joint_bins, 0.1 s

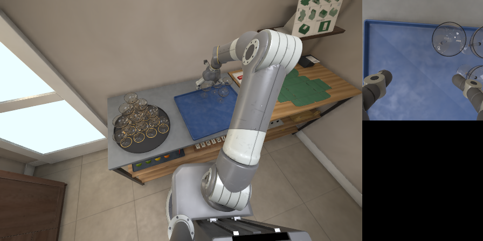R joints 21 38 18 89 -18 48 55, 725 -65 210, 24 9 -97, 32 -95 0, 100, tips 0 -63 176, 30 123 159, 0 60 178, -30 125 157. Torso joints 862. Camera 10 153 858, 55 -3 -84, -5 -100 0

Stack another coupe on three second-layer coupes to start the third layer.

133 134 127 121 127 130 122 168 128 128 128 128 128 128 128 128 128 128 128 128 129
